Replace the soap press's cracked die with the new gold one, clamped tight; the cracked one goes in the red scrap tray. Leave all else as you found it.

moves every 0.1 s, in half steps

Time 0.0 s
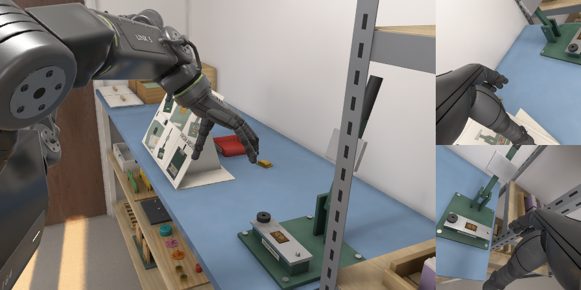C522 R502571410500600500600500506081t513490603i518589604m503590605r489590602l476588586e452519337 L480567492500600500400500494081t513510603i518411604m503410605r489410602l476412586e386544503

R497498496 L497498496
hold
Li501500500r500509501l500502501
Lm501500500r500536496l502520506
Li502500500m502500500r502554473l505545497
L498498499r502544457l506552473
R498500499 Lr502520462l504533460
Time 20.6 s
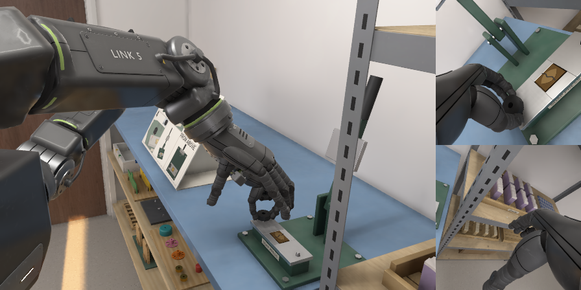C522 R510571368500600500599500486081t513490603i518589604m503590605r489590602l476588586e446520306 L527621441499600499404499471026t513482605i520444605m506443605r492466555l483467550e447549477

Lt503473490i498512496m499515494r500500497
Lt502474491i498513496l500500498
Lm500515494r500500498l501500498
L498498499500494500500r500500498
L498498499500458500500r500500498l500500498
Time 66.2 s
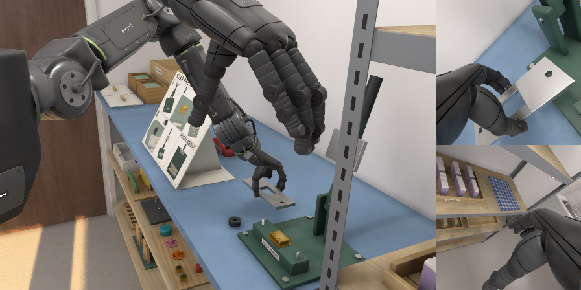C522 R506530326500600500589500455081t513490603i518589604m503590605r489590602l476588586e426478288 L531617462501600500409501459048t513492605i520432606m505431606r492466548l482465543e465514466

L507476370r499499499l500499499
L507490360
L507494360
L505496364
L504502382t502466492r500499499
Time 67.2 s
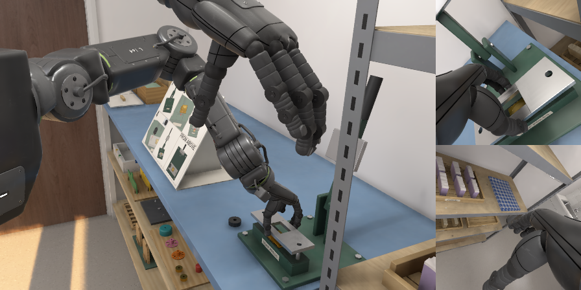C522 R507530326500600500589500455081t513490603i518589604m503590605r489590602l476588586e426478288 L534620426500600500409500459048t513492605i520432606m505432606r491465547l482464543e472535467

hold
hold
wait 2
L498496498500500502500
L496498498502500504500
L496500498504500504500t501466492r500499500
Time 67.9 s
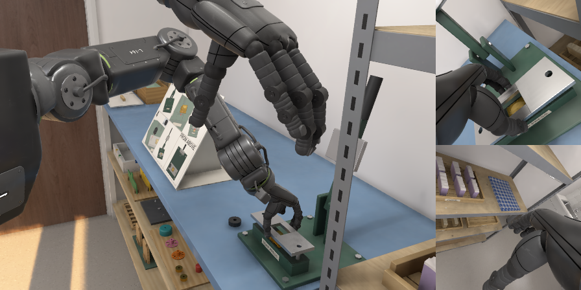C522 R507530326500600500589500455081t513490603i518589604m503590605r489590602l476588586e426478288 L534621426499600500409499459048t513492605i520432606m505432606r491465547l482464543e473536467

L496504498
L496508498
L498510498
L498510500
L496510500
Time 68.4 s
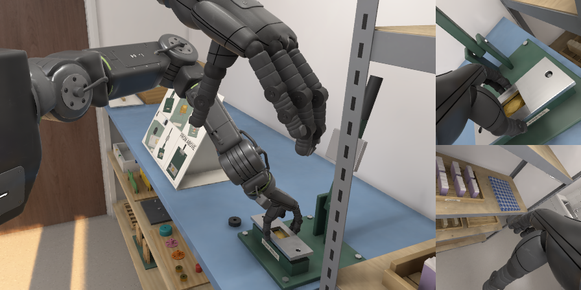C522 R507530326500600500589500455081t513490603i518589604m503590605r489590602l476588586e426478288 L534623426498600502409499459048t512492605i520432606m505431606r491464547l482464543e473540467

L496512500
L496512498
L496508498
L496504498
hold
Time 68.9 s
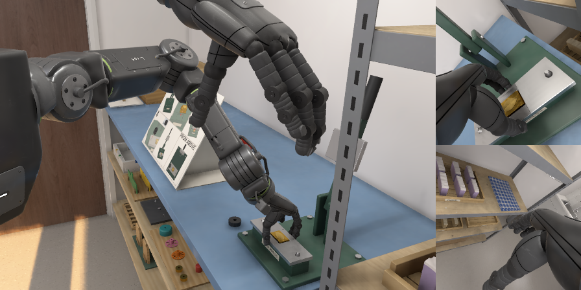C522 R507530326500600500589500455081t513490603i518589604m503590605r489590602l476588586e426478288 L534626426498600502409499459048t512492605i520432606m505431606r491464547l482464543e473542467

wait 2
L496498498t501482498i499509499m500509498
L496498498500502500500t500501500i500501500m500501500
Li500499500m500499500
L496496500500500500500t500501500i500498500m500499500
L496480500498500498500t500501500i500498500m500498500
L494462502496498498500t500502500i500498500m500498500
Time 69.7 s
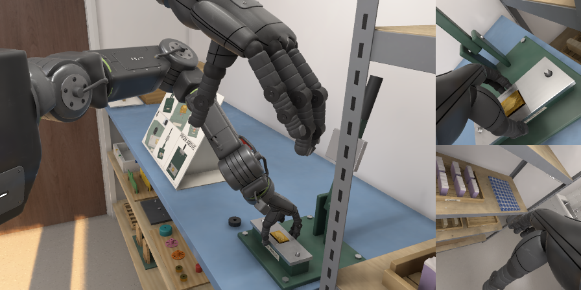C522 R507530326500600500589500455081t513490603i518589604m503590605r489590602l476588586e426478288 L533625426498600501409499459053t512495605i520429606m505429606r491464547l482464543e473542467

L488442512496496496500t500507500i500493500m500492500r500501503l500501503
L477434528498490498500t500505500i500494500m500493500l500501502
L457446555500486498500m500496500r500502506l501502504
L438466579500482500500r500500503l500501502
L424482596500482500500t500499500r500500503l501502503
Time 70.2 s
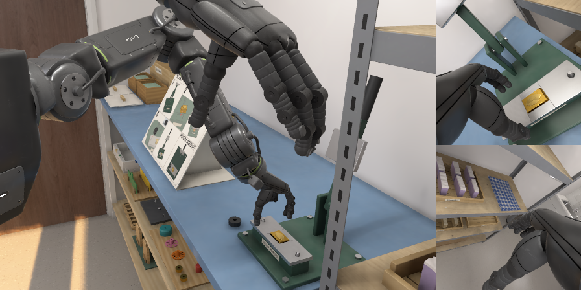C522 R507530326500600500589500455081t513490603i518589604m503590605r489590602l476588586e426478288 L529616432500600500411500454065t512500605i520422606m505422606r492466552l482466546e470523466

L418492604500480502500r500500502l501501502
L416504606500482502500l501501502e464432489
L420518600500482502500r500500502e470458497
L436540579r500500501l500500501e484496506
L455556555
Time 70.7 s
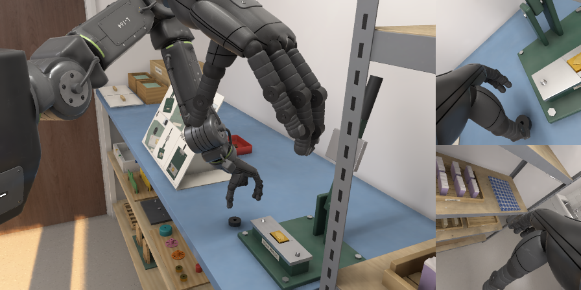C522 R506530326500600500589500455081t513490603i518589604m503590605r489590602l476588586e426478288 L514617452500600499417500444064t512499605i520422606m505422606r492466555l482468549e463510465

L475560531r500501501
L486552514502498500500l500500501
L492532504
L494516500
hold
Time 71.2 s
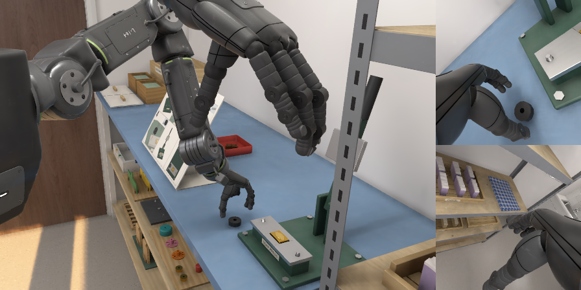C522 R507530326500600500589500455081t513490603i518589604m503590605r489590602l476588586e426478288 L511627456500600500418500443064t512499605i520422606m505422606r492467556l482468550e465517468

hold
hold
hold
L498512500t500499500i500502500m500502500
L496526500t500496500i500504500m500504500
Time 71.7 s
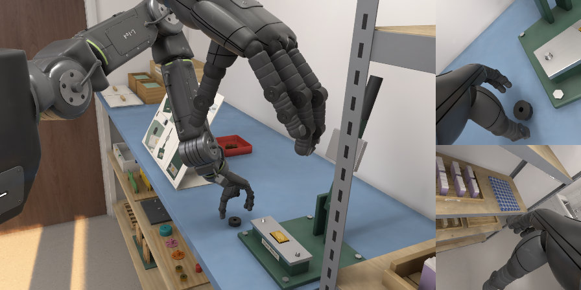C522 R507530326500600500589500455081t513490603i518589604m503590605r489590602l476588586e426478288 L511628456500600500418500443063t513499605i520423606m505423606r492467556l482468550e465518468

L496536498i500504500
L496534498i500504500m500505500
L498526498t500497500i500504500m500505500
L498518498t500497500i500504500m500505500
L498512500t500497500i500504500m500506500
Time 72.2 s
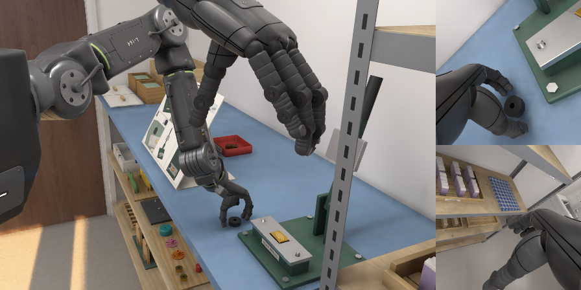C522 R507530326500600500589500455081t513490603i518589604m503590605r489590602l476588586e426478288 L511634456500600500418500443051t513494605i520430606m505430606r492467556l482468550e466524469

Lt500497500i500505500m500506500
L496502500t500496500i500505500m500506500
L496500498500502500500i500505500m500506500
Lt500496500i500505500m500506500
L498498498500500500500t500496500i500505500m500506500
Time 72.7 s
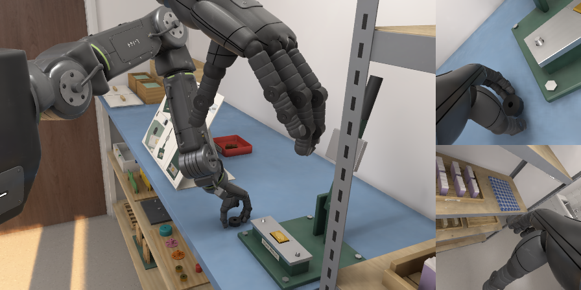C522 R507530326500600500589500455081t513490603i518589604m503590605r489590602l476588586e426478288 L511634456500600500418500443038t513489605i520437606m505440606r492467556l482468550e467525469

Lt500496500i500506500m500506500
L498498500500500500500t500495500i500506500m500507500
Lt500495500i500506500m500507499
Lt500498500i500506500m500502499
Lt500500499i500506500
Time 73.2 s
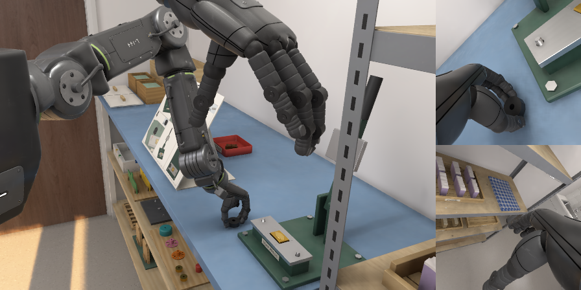C522 R507530326500600500589500455081t513490603i518589604m503590605r489590602l476588586e426478288 L511634456500600500418500443028t513486605i520446606m505446606r492467556l482468550e467525469

Li500506499
Lt501487498i499504498m500506498r500500499l500499499
Lt502477495i499507497m500510496r500500497l501500498
Lt501483498i499504499m500506498
Lt501483497i499507498m500508497l501500498
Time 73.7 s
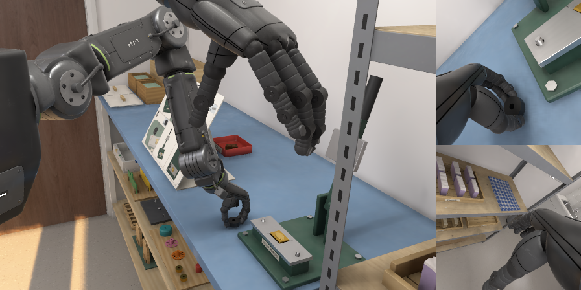C522 R507530326500600500589500455081t513490603i518589604m503590605r489590602l476588586e426478288 L511634456500600500418500443025t513484605i520446606m506446605r492467553l483468548e467525469

L498496498t501479495i498510497m499510496r500500498l500500498
L498480498r500500498
L498462498500498500500m499511495r500500498l500500498
L498436500500494500500t502478494r500500498
L500416496500490500500
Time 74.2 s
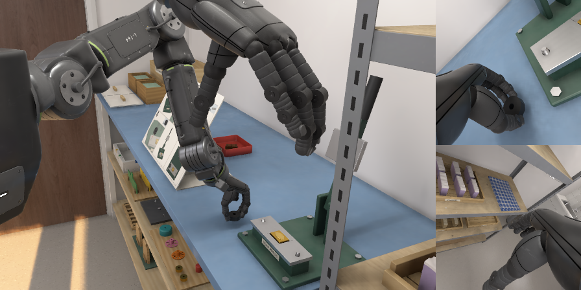C522 R507530326500600500589500455081t513490603i518589604m503590605r489590602l476588586e426478288 L511628456500600500419500442024t513483604i520447606m505447605r492467550l482467546e465520468

L514408484500486498500r500500498l500499498
L531412467500484498500t502476494i498512496m500512495e498446478
L553438447500482500500t503474492i498513495m500514494r500499498
L569466435500482500500t503472492i498514495l500499499
L569490433500486502500t503472491
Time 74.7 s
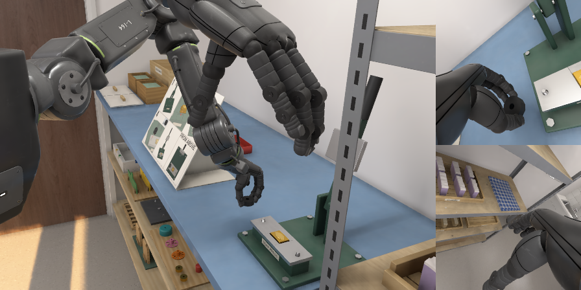C522 R506530326500600500589500455081t513490603i518589604m503590605r489590602l476588586e426478288 L520616448500600500426500433024t513484605i521447605m506447605r492466548l482466543e466513466

L559502443500488500500i497513495r500499499
L539510459l500499499
L521514476
L508512488
Lr499499499
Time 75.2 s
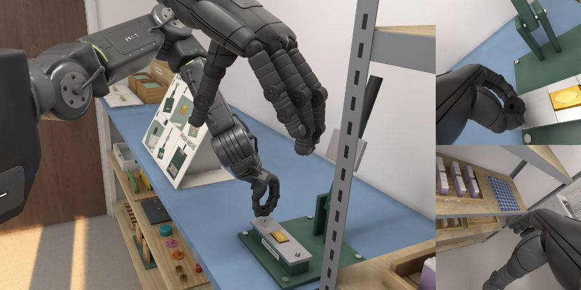C522 R506530326500600500589500455081t513490603i518589604m503590605r489590602l476588586e426478288 L527618442500600500428500430024t513483605i520447605m506447605r492465547l482465543e470524467

hold
hold
hold
L498504502
L500508504
L500512504
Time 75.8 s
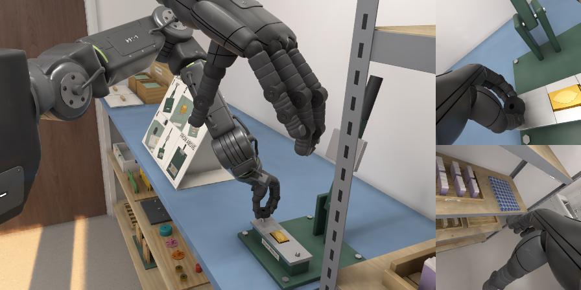C522 R507530326500600500589500455081t513490603i518589604m503590605r489590602l476588586e426478288 L527619442500600500428500430024t513483605i520447605m506447605r491464547l482465542e470525467

L498512502
L498510500
L498508498500502500500
L498504498500514500500
L498500498500528500500
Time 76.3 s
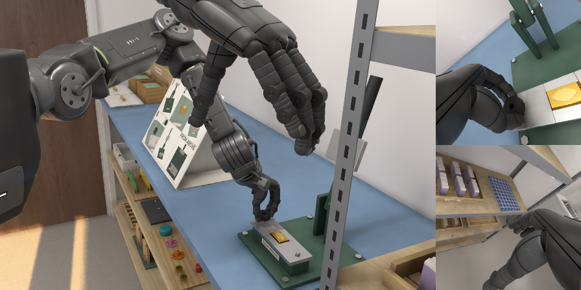C522 R506530326500600500589500455081t513490603i518589604m503590605r489590602l476588586e426478288 L527621442500600500426500433024t513483605i520447605m505447605r491464547l482465542e471527467

L498500498500546500500
L498500498500558500500
L498500498500566500500
L498500498500568500500
L498500498500570500500
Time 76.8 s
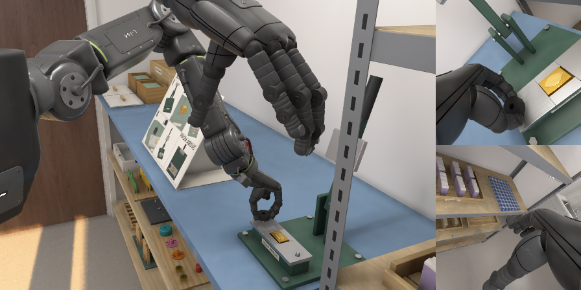C522 R506530326500600500589500455081t513490603i518589604m503590605r489590602l476588586e426478288 L527621442500600500406500466024t514484605i520447605m505447605r491464547l482465542e469520466

L498500496498570500500
L498500496498570500500
L498500496500570500500
L498500496500570500500
L496500496500570500500
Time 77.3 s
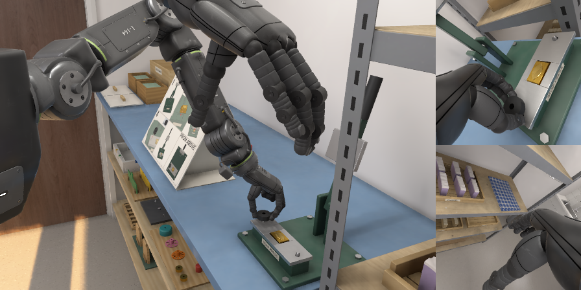C522 R506530326500600500589500455081t513490603i518589604m503590605r489590602l476588586e426478288 L527621441500600500401500513024t514484605i520447605m505447605r491464547l482465542e466517467

L496500498500566500500
L496500498500558500500t501472491m499514493r500499500
L496500498500540500500
hold
hold
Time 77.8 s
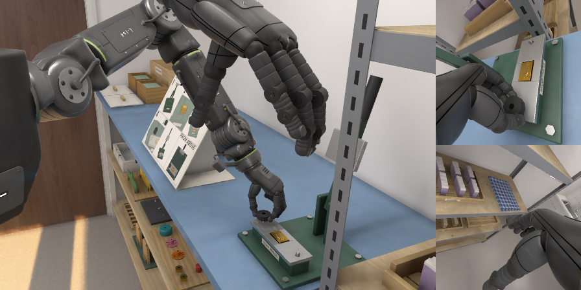C522 R507530326500600500589500455081t513490603i518589604m503590605r489590602l476588586e426478288 L527621441500600500409500542024t514483605i520447605m505447605r491464547l482465542e464518469

hold
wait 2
L498500498500500500500t499486497i499507498m500507497
Lt500501500i500501500m500501500
Li500499500m500499500
L496500500t500501500i500498500m500499500
